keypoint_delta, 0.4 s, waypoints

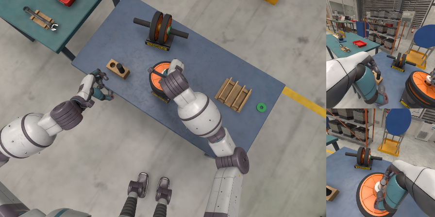R 5 901 333, -34 94 5, 55 16 82, 19, tips 25 31 134, 25 84 135, 8 55 78. L -253 854 266, 57 80 21, 35 0 -94, 29, tips 24 -24 133, 24 -92 135, 8 -54 93. Camera 1154, -1 98 18, 100 1 0

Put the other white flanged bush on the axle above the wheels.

R500522499508502514492498490t500513493i502488495m500500500 L500501500501500495498500504t500500501i500500500m500500500
